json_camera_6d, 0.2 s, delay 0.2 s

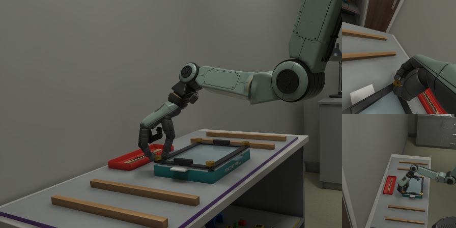R -39 124 1172, 6 99 14, -100 6 -2, 15, tips 18 39 148, 31 75 150, 8 71 149, -13 49 70. Base. Camera 370, -6 -99 -15
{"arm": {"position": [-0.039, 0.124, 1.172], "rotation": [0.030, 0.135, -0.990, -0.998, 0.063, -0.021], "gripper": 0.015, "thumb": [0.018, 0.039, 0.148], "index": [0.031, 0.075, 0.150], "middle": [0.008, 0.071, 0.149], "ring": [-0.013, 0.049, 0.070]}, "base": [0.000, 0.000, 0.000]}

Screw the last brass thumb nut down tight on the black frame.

{"arm": {"position": [-0.042, 0.125, 1.169], "rotation": [-0.444, 0.159, -0.882, -0.894, -0.011, 0.448], "gripper": 0.000, "thumb": [0.022, 0.053, 0.144], "index": [0.029, 0.064, 0.147], "middle": [0.008, 0.065, 0.146], "ring": [-0.014, 0.051, 0.068]}, "base": [0.000, 0.000, -0.001]}
